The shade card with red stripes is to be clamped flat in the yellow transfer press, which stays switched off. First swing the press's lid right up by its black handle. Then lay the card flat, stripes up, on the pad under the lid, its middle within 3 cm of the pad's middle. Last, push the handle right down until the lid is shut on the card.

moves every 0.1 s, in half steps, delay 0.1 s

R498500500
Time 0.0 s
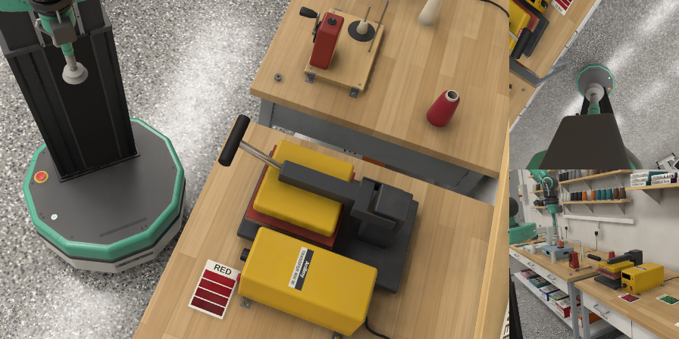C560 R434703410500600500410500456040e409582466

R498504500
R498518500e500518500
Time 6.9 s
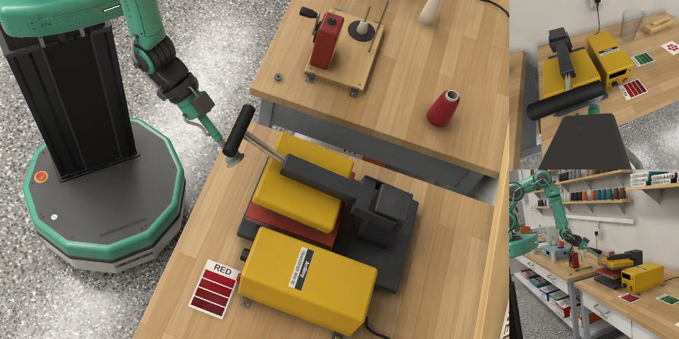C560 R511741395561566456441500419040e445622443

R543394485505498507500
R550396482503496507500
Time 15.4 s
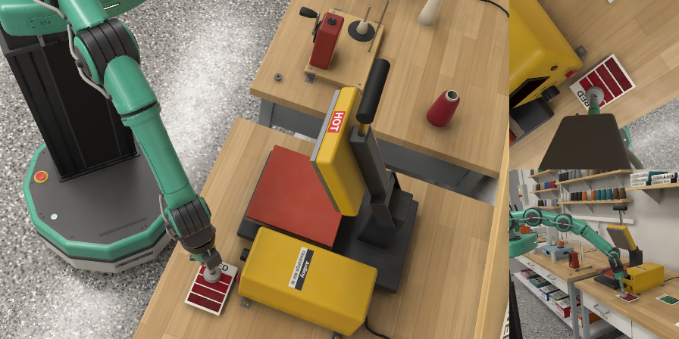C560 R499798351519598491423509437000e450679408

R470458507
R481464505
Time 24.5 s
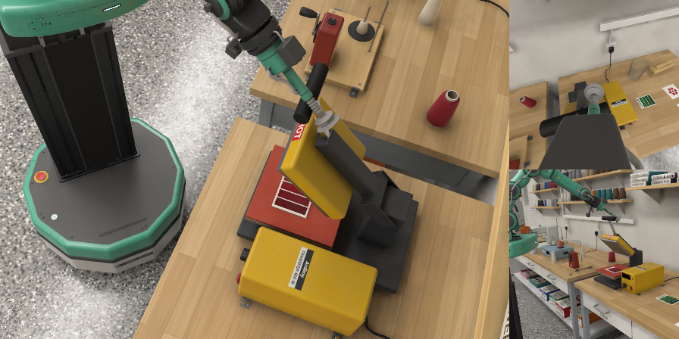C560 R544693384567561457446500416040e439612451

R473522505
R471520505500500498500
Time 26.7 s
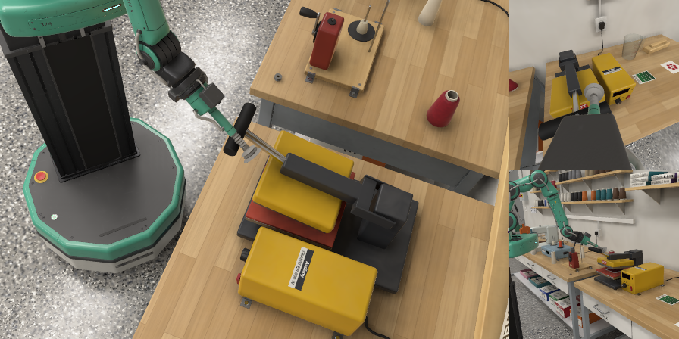C560 R516739393570552450442500419040e447630442

R489540502
R491532503498500498500
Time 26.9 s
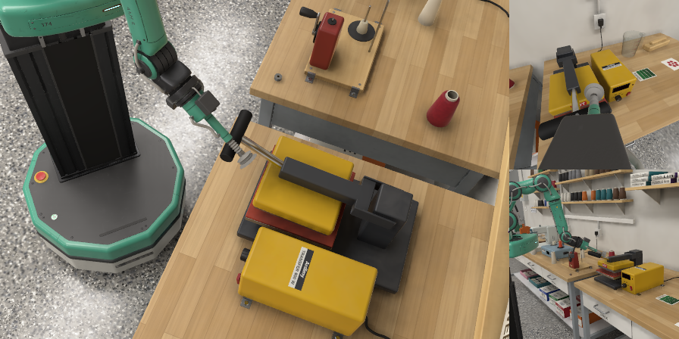C560 R515745393570551450442500419040e449634441

R491528503
R494518501
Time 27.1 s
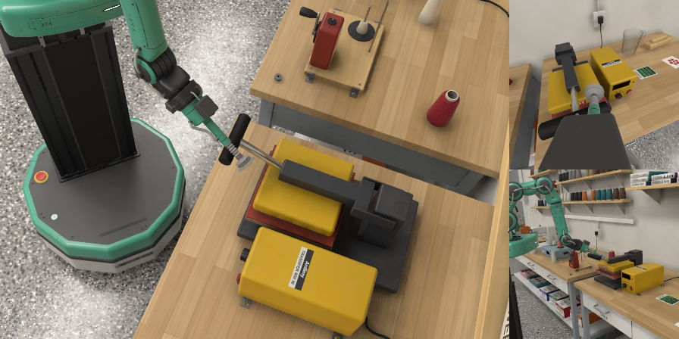C560 R514748393570550449442500419040e450636439

Re469526527
R491512505
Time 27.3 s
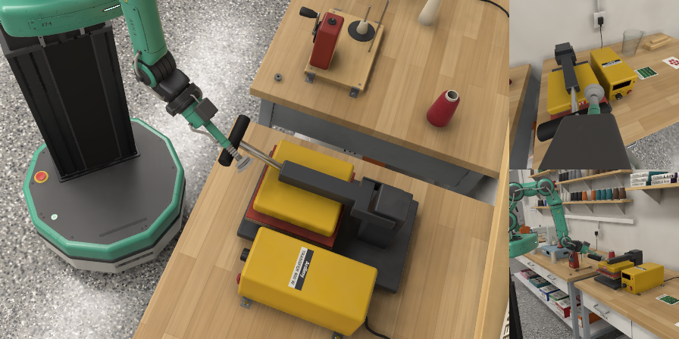C560 R515748393570550449442500419040e450637439

hold
hold
hold
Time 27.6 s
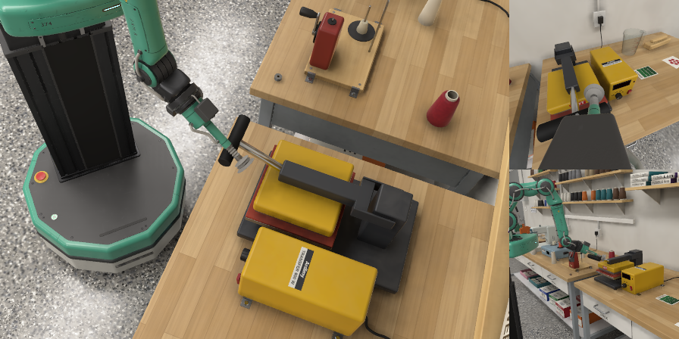C560 R515748393570550449441500419040e450637439

hold
R497490504
R501468504
R506436511504496503500
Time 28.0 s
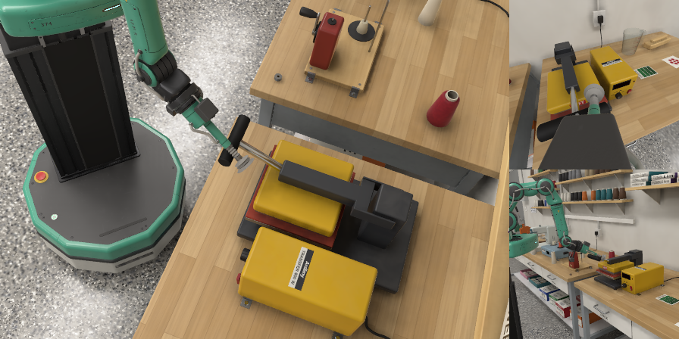C560 R515747393570551450441500419040e449634441

R500420524506496509500
R486414542511494516500
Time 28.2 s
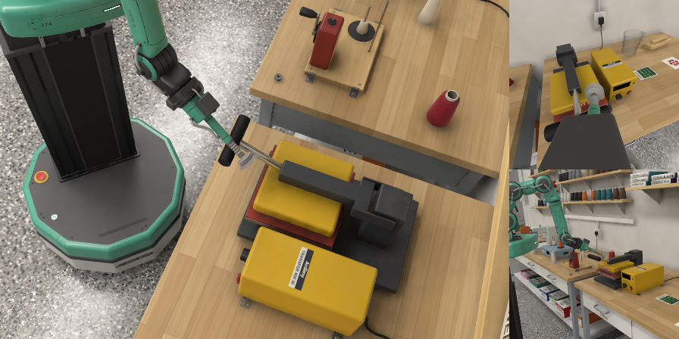C560 R516740395570553451443500418040e444626445

R472418556514492523500
R467420559516492525500
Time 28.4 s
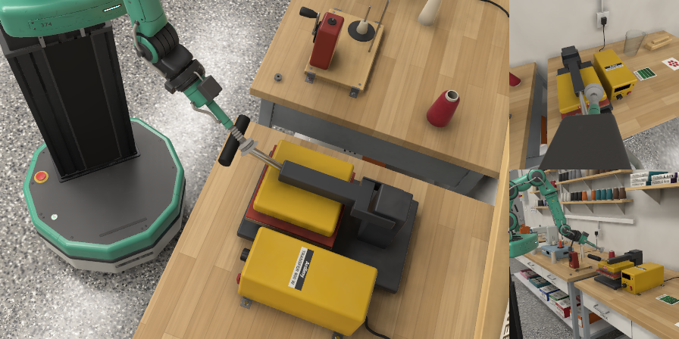C560 R514731400567560455444500417040e436616452

R468430555516494523500
R476444542513494519500
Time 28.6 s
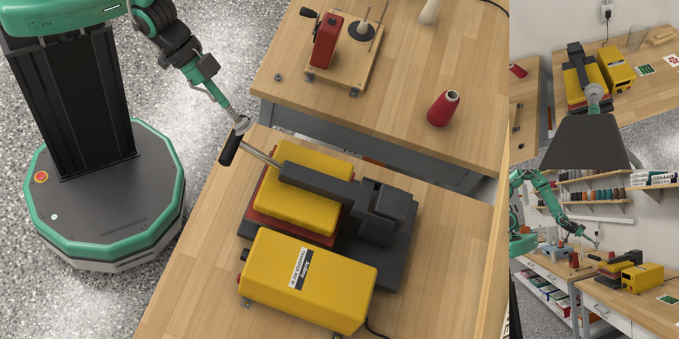C560 R511723406562568461447500415040e428609458

R483462527508496514500
R492482513
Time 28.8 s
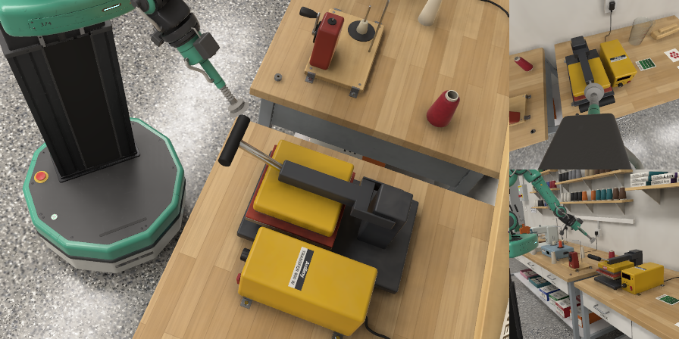C560 R508718410559573464448500414040e423606462

hold
hold
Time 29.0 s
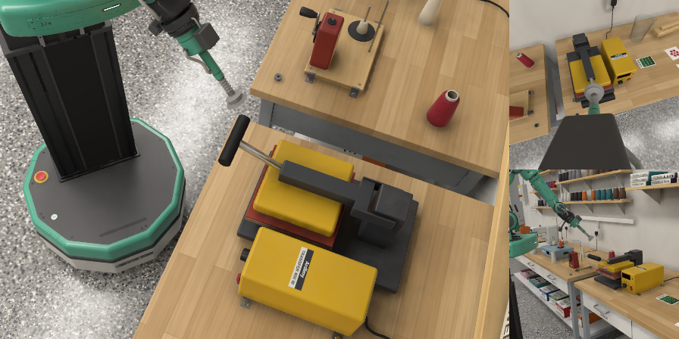C560 R508717411557574465449499414040e423606462

hold
hold
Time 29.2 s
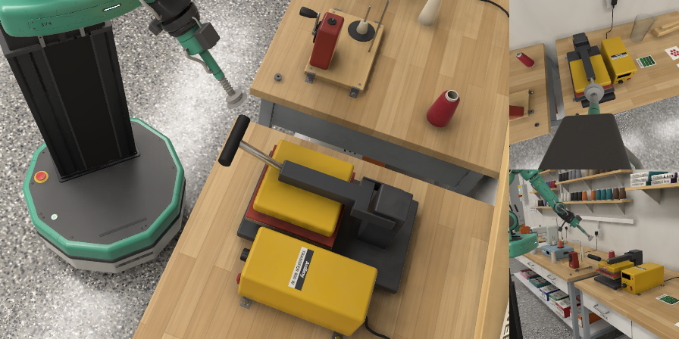C560 R508717411557574465449500414040e423606462

hold
R498498498
R501498496
hold
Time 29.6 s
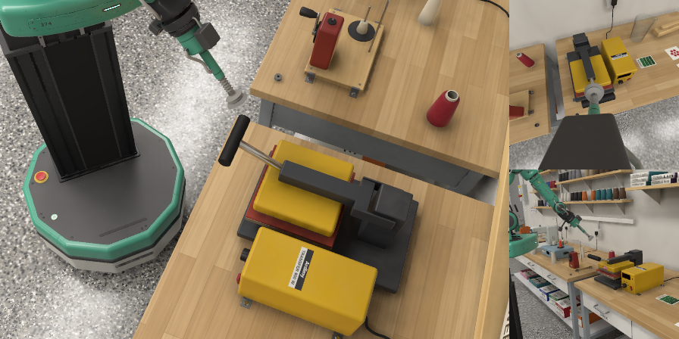C560 R508716411557574465449500414040e423606462

hold
hold
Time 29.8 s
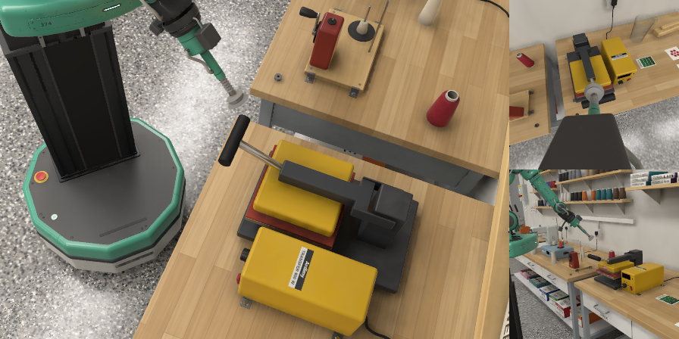C560 R508716411557574465449500414040e423606462

hold
hold
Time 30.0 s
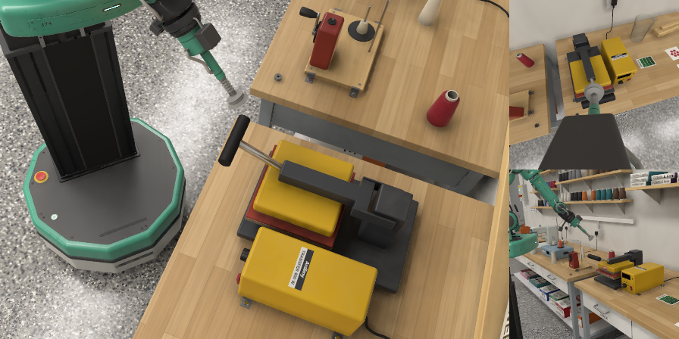C560 R508716411557574465449500414040e423606462

hold
hold
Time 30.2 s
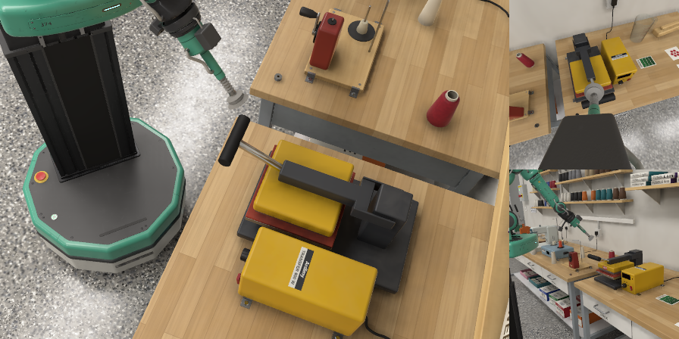C560 R508716411557574465449500414040e423606462

hold
hold
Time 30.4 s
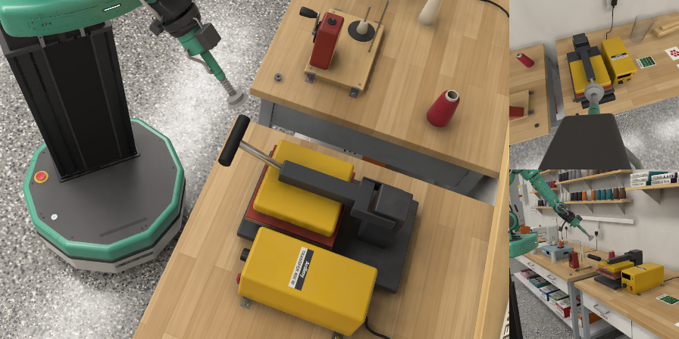C560 R508716411557574465449500414040e423606462

hold
hold
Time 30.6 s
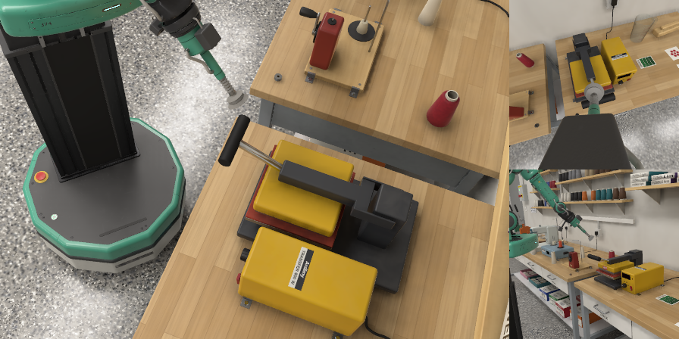C560 R508716411557574465449500414040e423606462

done
